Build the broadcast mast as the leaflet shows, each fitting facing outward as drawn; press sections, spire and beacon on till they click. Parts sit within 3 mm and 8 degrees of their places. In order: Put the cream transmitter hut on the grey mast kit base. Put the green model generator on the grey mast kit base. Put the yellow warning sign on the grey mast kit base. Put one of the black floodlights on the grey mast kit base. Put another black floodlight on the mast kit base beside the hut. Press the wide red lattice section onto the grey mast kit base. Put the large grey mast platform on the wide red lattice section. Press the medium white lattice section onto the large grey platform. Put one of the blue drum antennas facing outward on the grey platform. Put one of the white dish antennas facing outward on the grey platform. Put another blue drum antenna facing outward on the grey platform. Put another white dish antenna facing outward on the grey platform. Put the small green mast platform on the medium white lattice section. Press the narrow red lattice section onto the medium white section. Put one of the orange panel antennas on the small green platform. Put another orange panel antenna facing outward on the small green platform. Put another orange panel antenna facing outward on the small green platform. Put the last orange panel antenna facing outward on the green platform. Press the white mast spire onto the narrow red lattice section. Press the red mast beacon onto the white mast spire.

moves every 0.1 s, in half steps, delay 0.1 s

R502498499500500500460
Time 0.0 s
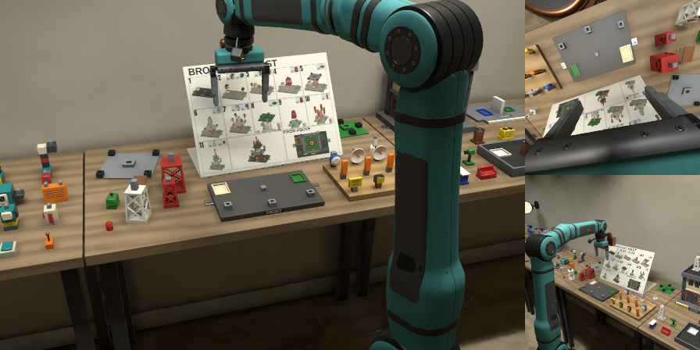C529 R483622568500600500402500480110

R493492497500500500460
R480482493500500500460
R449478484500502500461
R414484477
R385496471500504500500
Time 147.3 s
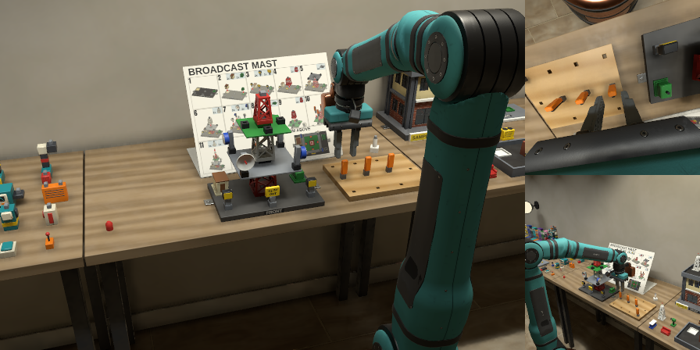C529 R549657564500600500403500475031

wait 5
R501510497500498500500
R501522497500496500500
R500534500
R500536500500498500500
R500532500
R501524497
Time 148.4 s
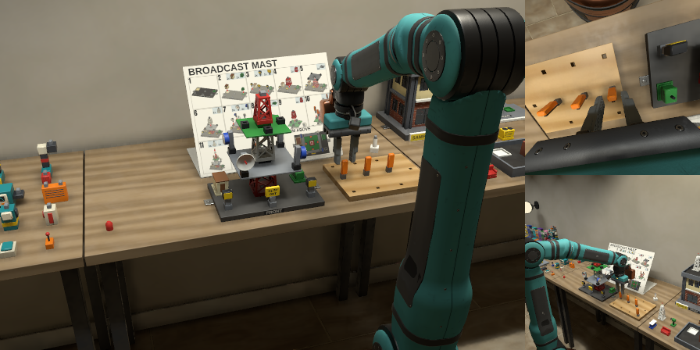C529 R549662564500600500404500474031

R501514497
hold
hold
R500498500
R500498500500500500476
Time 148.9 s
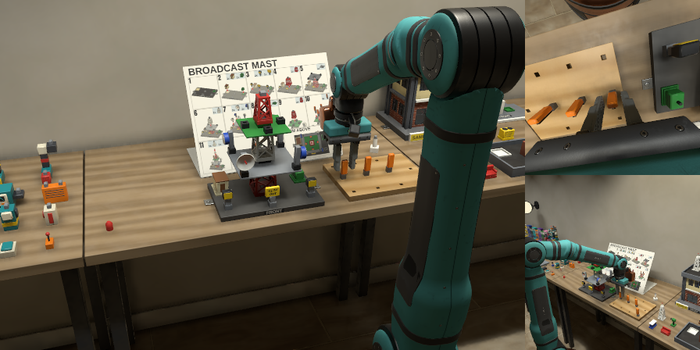C529 R549666564500600500404500473031

hold
hold
hold
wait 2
R501480497
R499460498
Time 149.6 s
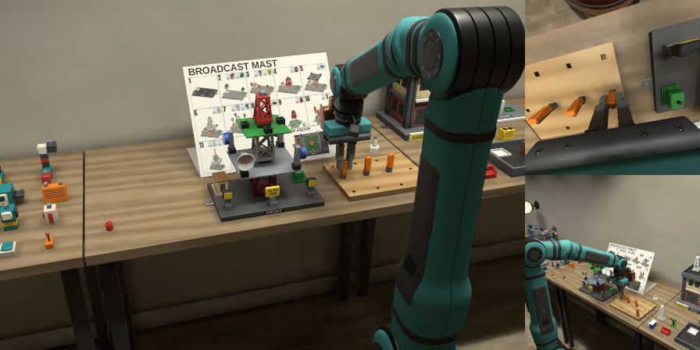C529 R549666564500600500404500473015

R492426495
R485402490
R471382482
R455376475
R437380468
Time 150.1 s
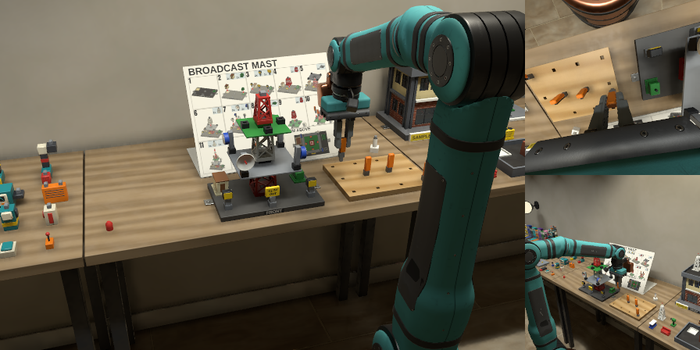C529 R546646562500600500404500473015

R426388462498498501500
R416398457
R410406454
R402414449
R398422446
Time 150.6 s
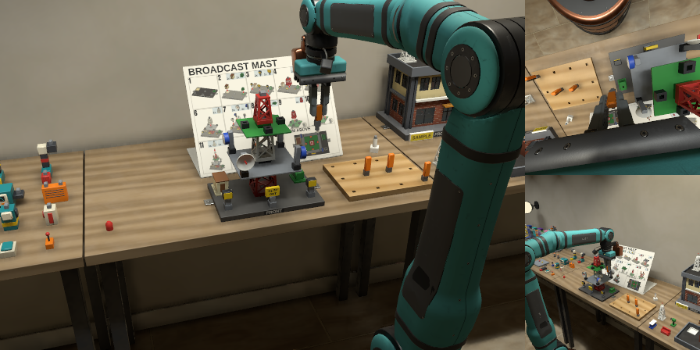C529 R528622553501600500404501473015

R393434445
R394448447
R406472451
R424496459
R452514475
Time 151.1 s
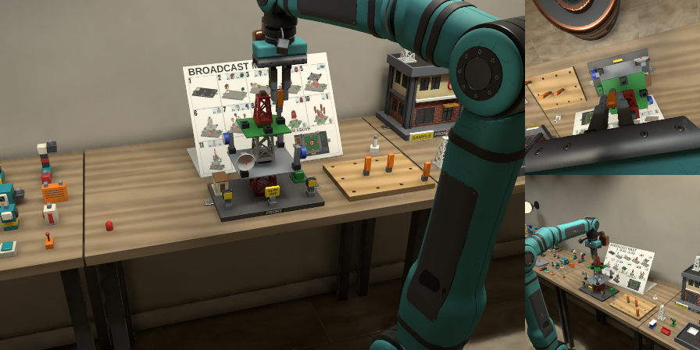C529 R505610542501600500404501472015

R476520487
R492516495
hold
hold
hold
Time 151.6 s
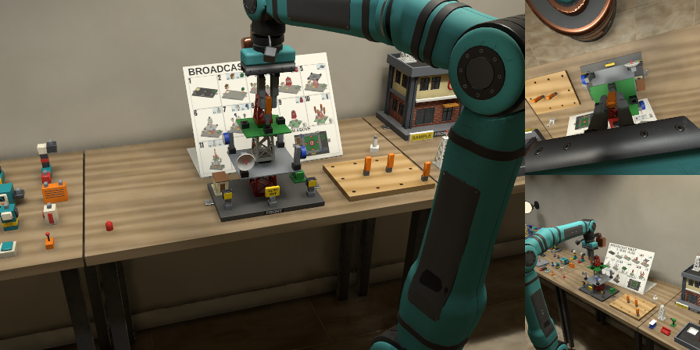C529 R500614540500600500404500473015

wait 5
R502498499
R503502498
R504506500
R504508500502500499500
R502506499
R502504499
R501502497
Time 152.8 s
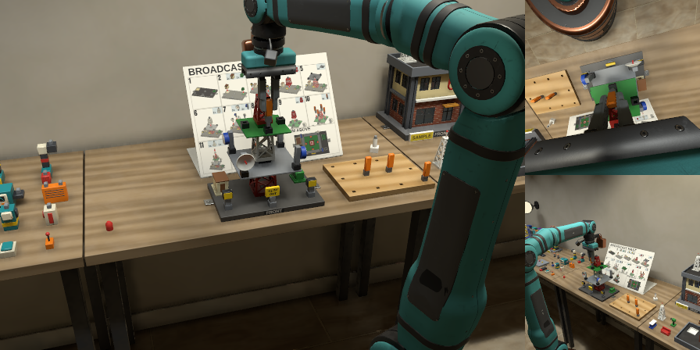C529 R500615540500600500404500473015

R502502499
R501502497
R502504499
R502508499
R502510499
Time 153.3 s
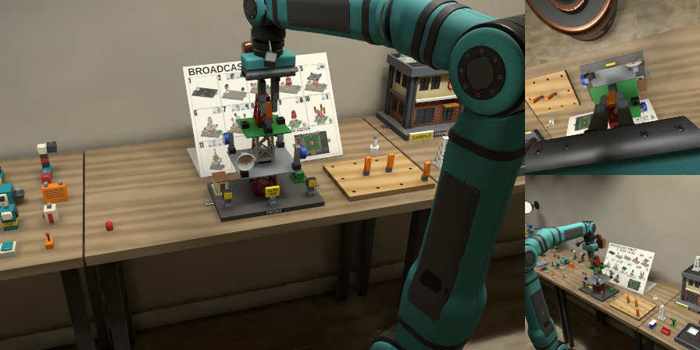C529 R500616540501600500404501473015

R501510497
R501506497
hold
hold
R502498499500500500513
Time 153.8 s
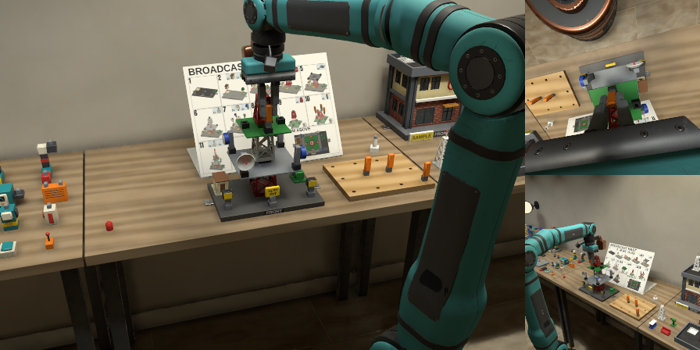C529 R500619540501600500404501473015

hold
hold
hold
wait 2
R501480497
R502456499
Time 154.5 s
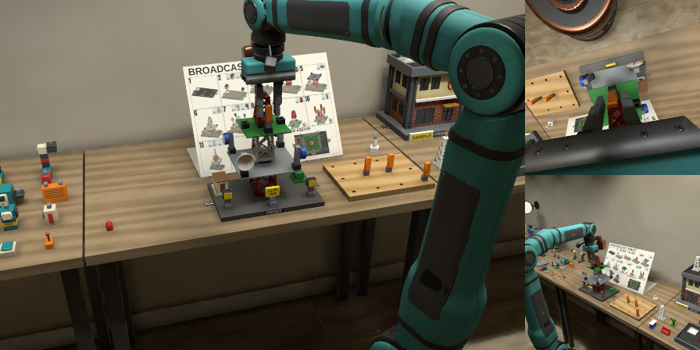C529 R500618540501600500404501473028

R507422500
R520406507
R557436522
R593486540500500500503
R616538550500502500500
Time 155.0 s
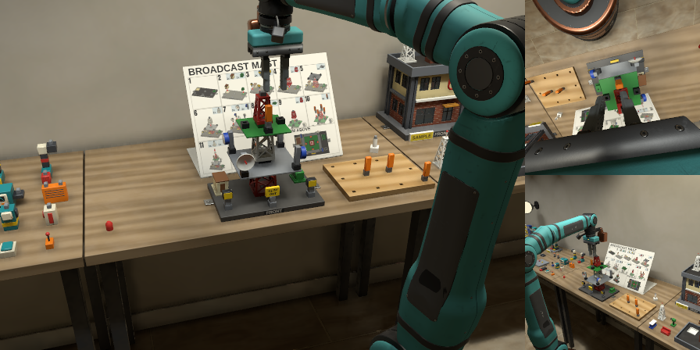C529 R506604542500600500404500472028

R616564550
R612580547
R608586545
R605590544500502500500
R603592544
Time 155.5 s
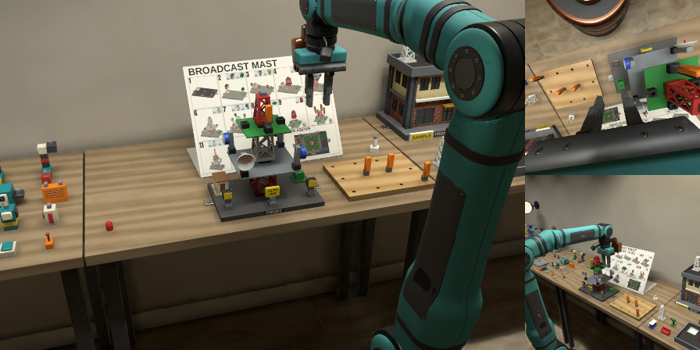C529 R531620554500600500404500473031

R601596545
R600598543
R596598540502502499500
R591596536
R577588531
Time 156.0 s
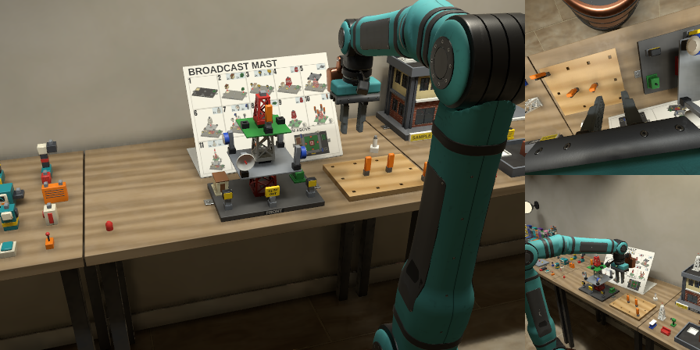C529 R554642564499600499403499475031

R562576526
R540556516
R524538509
R510518501
hold
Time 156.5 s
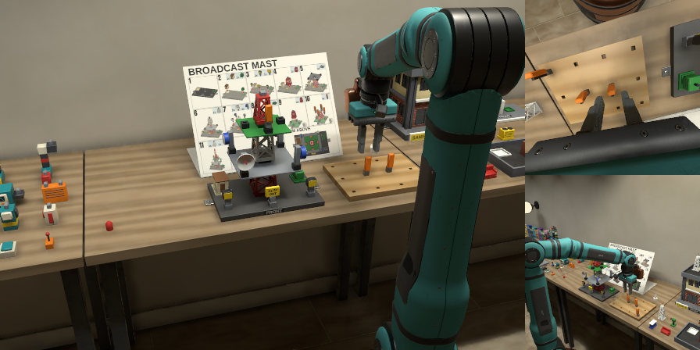C529 R565656568499600500403499475031

R499500498
hold
hold
hold
hold
hold
R499498498
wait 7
R501508497500498500500
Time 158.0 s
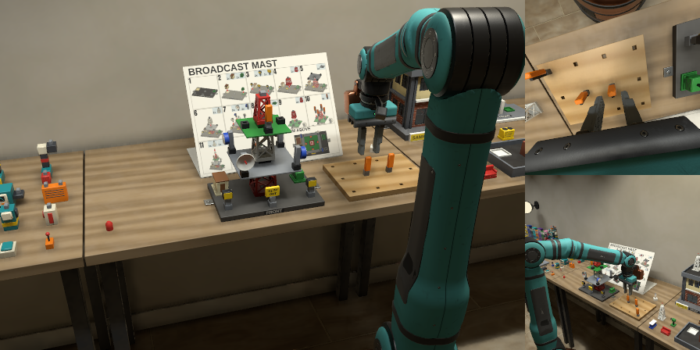C529 R565657568500600500403500475031

R501520497502496499500
R501532497
R500536500
R499534498
R500526500
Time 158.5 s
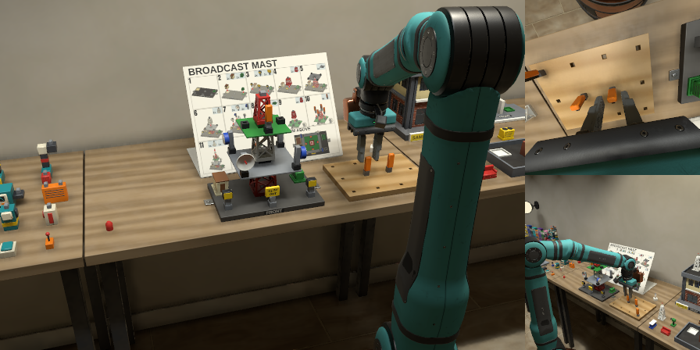C529 R565663568500600500404500473031

R499514498500500500500
hold
hold
R501498497500500500476
hold
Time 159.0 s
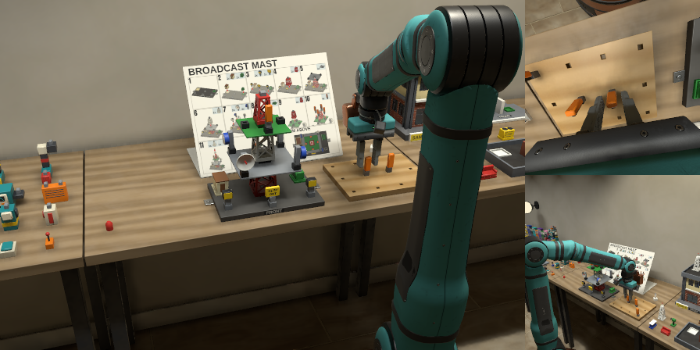C529 R565666568500600500404500473031

hold
hold
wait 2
R499480498
R499458498500496500500
R496424498500484500500
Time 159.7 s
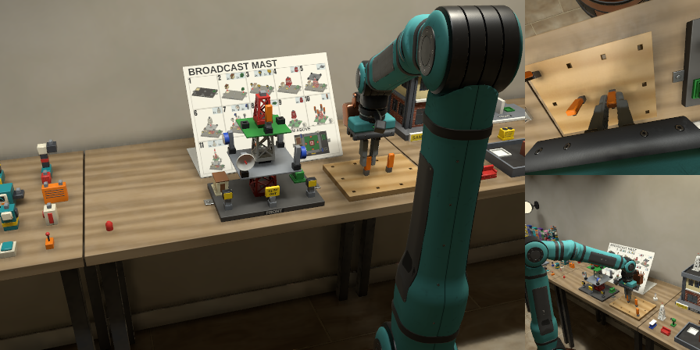C529 R565664568500600500404500473015

R491402496500470500500
R480388493500452500500
R469384491500436500500
R455386487500428500500
R444394484500426500500
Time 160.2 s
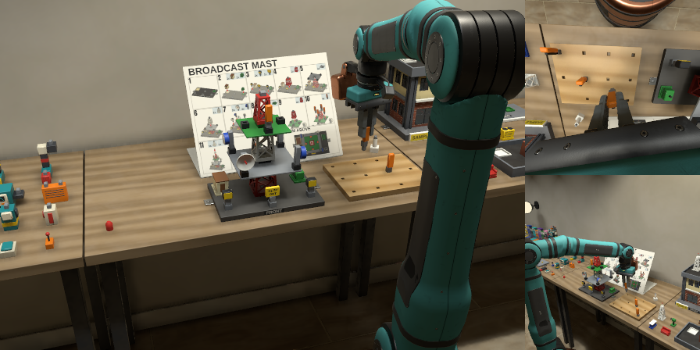C529 R561641567500600500418500443015

R430404481498426501500
R421412477498424501500
R410424474498424501500
R402434472501426502500
R395446472499426503500
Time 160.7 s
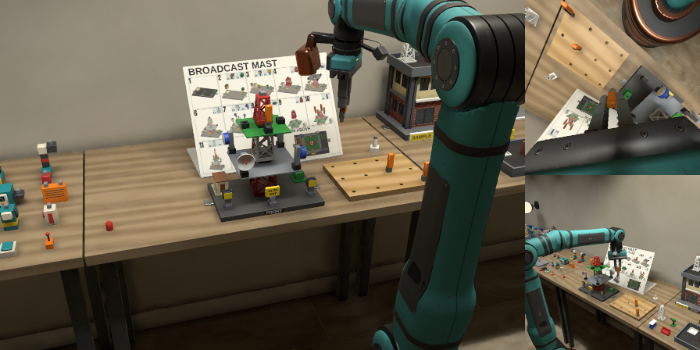C529 R544621563500600500465500406015

R391454469498426501500
R388464469498430501500
R388474469498436501500
R398486473499454503500
R412496478499474503500
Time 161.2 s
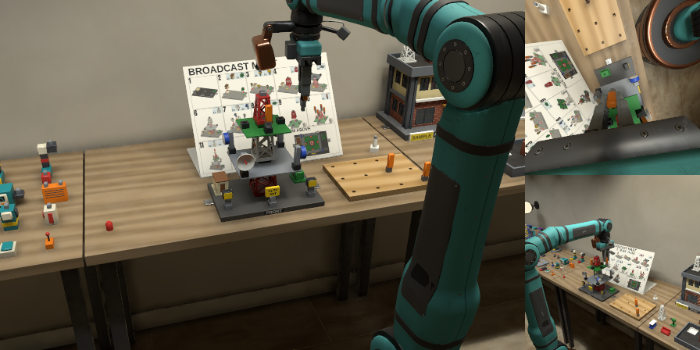C529 R519612556500600500520500402015

R439506483499490503500
R463512489
R485512495
R496506498500500500500
hold
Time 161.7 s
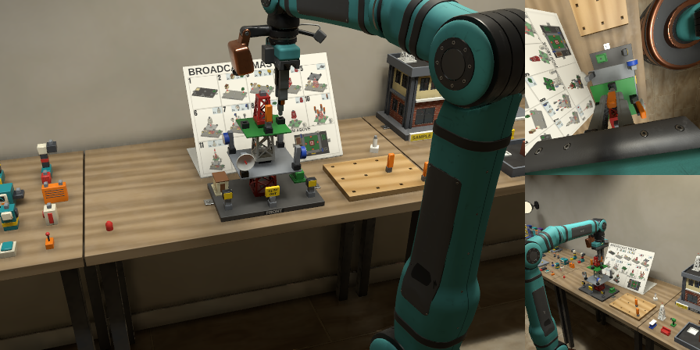C529 R508614554499600499528499404015

hold
hold
hold
hold
R503498498
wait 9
R500500500
R500504500
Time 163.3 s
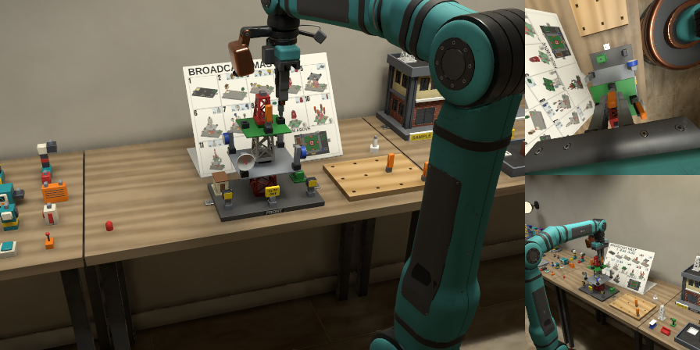C529 R508614554500600499528499404015

R500506500
R501506497
R501504497
R501504497
R502502499
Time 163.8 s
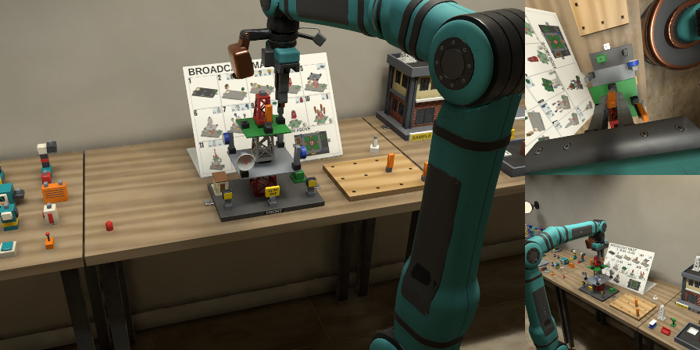C529 R508615554500600499528499404015

R502502499
R502504499
R501508497
R501510497
R501510497
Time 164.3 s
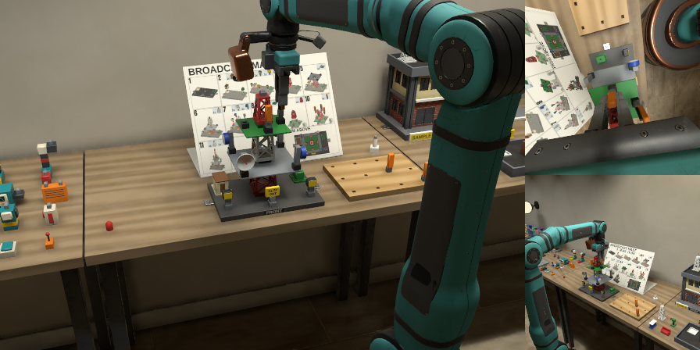C529 R508617554500600499528499404015

R501506497501498502500
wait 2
R502498499500500500500
hold
R502498499500500500513
hold
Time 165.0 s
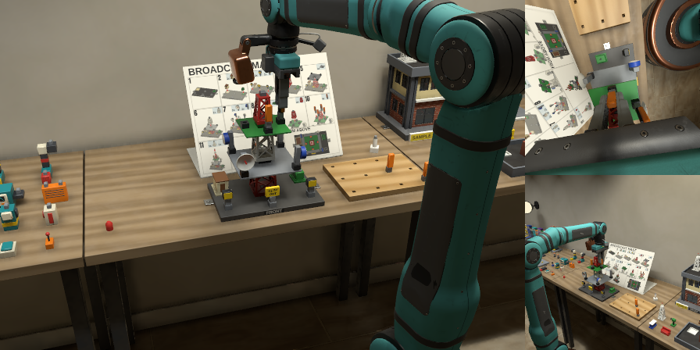C529 R508618554499600500528500404015

hold
hold
R501498497
hold
hold
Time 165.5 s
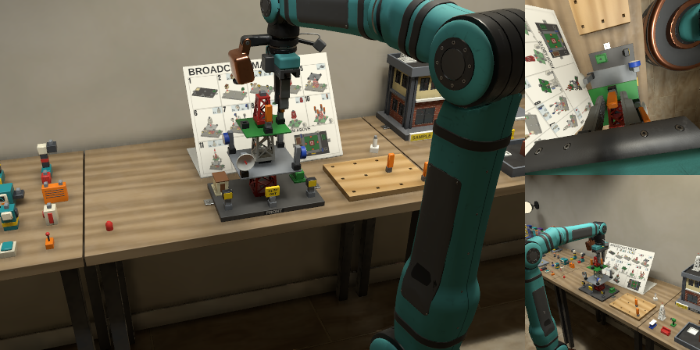C529 R508618554499600500528500404028

hold
hold
hold
R502478499
R507462500500502500500
R534460506500508500500
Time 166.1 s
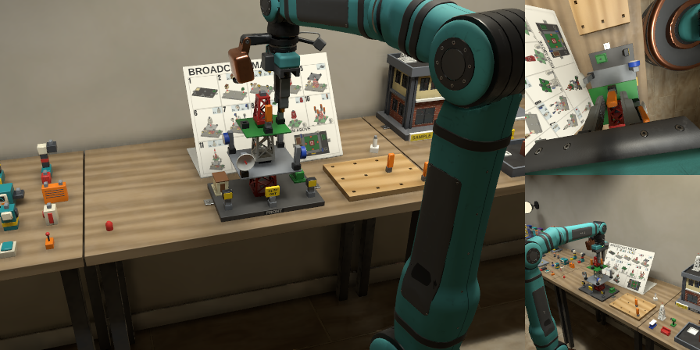C529 R508617554499600499528500404028

R565478515500520500500
R593508524500542500500
R607534527500562500503
R610554528500574500500
R609560526501578497500
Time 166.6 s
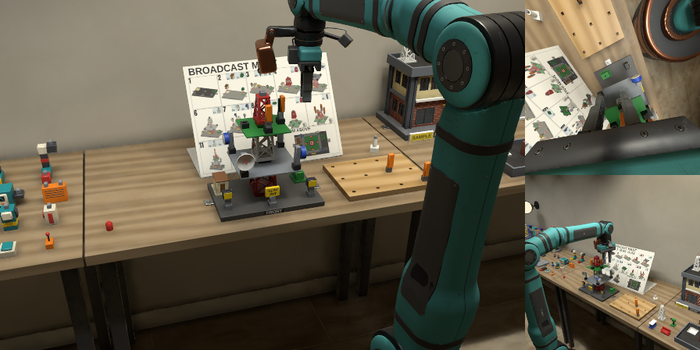C529 R525617558499600499500499400028

R607562527501578497500
R607562527501578497500
R607562527502580499500
R606566525501580497500
R606566525501580497500
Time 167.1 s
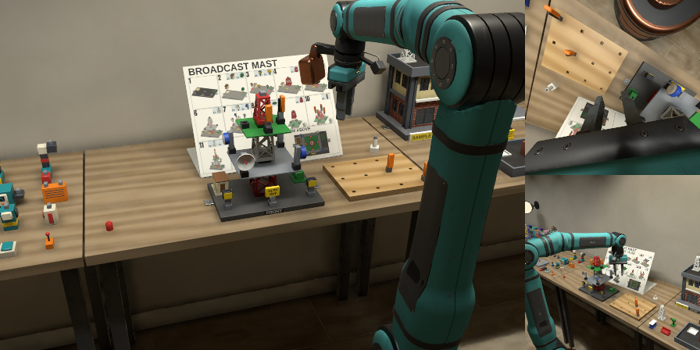C529 R549631565499600500441499419031

R603568525499578498500
R601568526500576500500
R598570523502570499500
R588568522501552497500
R573562517501532497500
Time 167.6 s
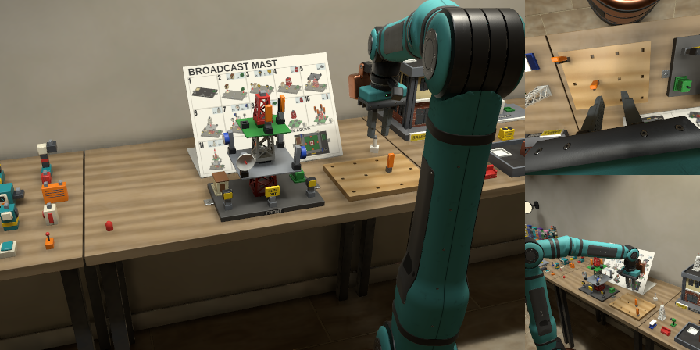C529 R572647571499600500406499466031

R549550513
R527536507
R510518501
hold
hold
